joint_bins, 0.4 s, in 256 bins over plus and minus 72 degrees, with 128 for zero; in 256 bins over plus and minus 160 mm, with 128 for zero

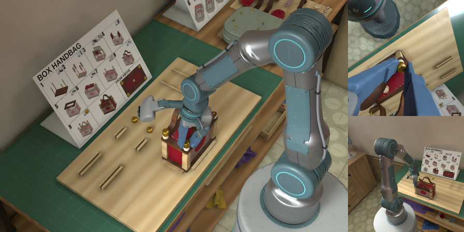R joints -9 7 139 13 28 37, 380 84 166, 10 13 -99, 62 76 16, 20. Torso joints 176. Camera -260 774 1404, 45 -46 -76, -71 -70 0

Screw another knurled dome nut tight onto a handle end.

122 127 129 101 124 229 0 128
